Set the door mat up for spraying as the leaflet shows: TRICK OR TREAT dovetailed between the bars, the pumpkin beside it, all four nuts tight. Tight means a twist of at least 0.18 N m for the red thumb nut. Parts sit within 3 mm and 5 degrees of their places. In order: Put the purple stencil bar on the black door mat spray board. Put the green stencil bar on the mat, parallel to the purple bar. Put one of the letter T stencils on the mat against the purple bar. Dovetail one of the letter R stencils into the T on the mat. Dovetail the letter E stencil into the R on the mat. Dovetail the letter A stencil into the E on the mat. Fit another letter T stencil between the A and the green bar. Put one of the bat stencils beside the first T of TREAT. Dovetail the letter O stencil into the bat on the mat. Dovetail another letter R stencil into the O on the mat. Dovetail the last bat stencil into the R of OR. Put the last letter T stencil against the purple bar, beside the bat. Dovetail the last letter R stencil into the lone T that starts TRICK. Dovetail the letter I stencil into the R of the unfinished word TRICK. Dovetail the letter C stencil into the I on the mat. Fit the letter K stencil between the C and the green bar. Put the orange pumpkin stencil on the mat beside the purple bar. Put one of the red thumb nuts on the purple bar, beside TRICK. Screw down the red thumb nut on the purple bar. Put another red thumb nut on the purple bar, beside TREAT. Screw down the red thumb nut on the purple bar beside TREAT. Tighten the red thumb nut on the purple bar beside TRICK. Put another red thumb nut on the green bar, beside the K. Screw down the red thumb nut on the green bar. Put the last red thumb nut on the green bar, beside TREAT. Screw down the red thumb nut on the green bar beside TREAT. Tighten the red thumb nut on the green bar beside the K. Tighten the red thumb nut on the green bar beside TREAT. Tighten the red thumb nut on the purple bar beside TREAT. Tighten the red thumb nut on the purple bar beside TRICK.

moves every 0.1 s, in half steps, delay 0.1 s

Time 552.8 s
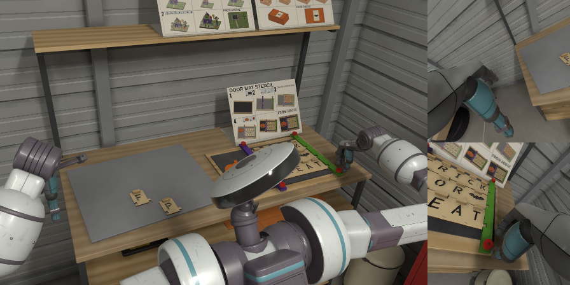C532 R662740603500600500489500599034t522530653i530585654m506585654e700691469 L389677447500600500566500425119t521514652i530370654m506370654e379700347

R467482560500488500500
R458494582499484498500
R455500591499482498500
R451502593500482500500
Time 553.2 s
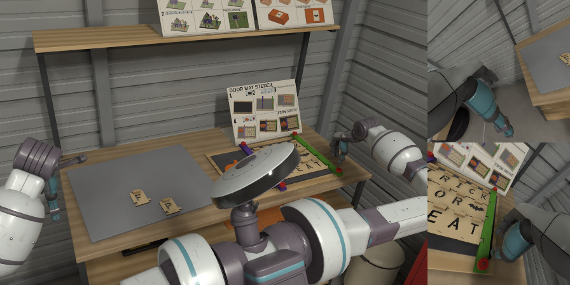C532 R655735617500600499479501598034t522530653i530585654m506585654e695693488 L389677447500600500566500425119t521514652i530370654m506370654e379700347

R452500590500484500500
R452500590502484499500
R451500593503482501500
R451502593502482499500e440508590
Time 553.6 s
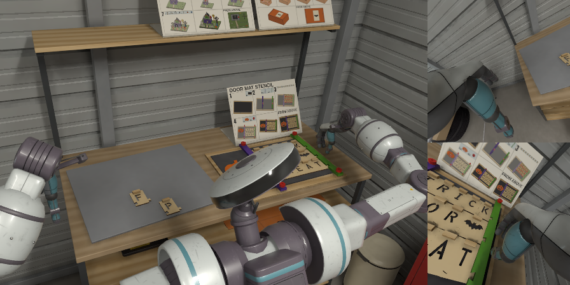C532 R646735635500600499468501595034t522530653i530585654m506585654e687695504 L389677447500600500566500425119t521514652i530370654m506370654e379700347

R451502593502482499500e431502591
R453498592502482499500e425500588
R453500592502482499500
R451500593503484498500
